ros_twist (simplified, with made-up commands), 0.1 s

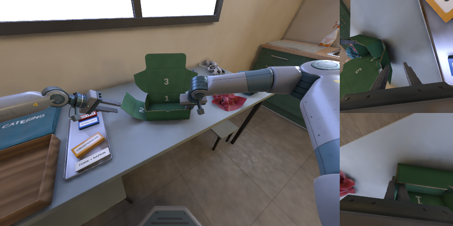R 661 -110 39, 48 2 -88, -7 100 -1, 9. L 630 298 78, 51 -57 -65, -5 74 -68, 50. Base. Head 0 43. Camera 135 1 499, 73 0 -68, 0 -100 0

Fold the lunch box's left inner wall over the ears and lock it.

right_twist: {linear: {x: 0.000, y: 0.000, z: 0.000}, angular: {x: 0.00, y: 0.00, z: 0.00}}
right_gripper: {position: 0.000}
left_twist: {linear: {x: 0.008, y: -0.119, z: 0.004}, angular: {x: -0.02, y: 0.00, z: 0.00}}
left_gripper: {position: 0.078}
cmd_vel: {linear: {x: 0.000, y: 0.000}, angular: {z: 0.00}}
head: {pan: 0.00, tilt: 0.00}
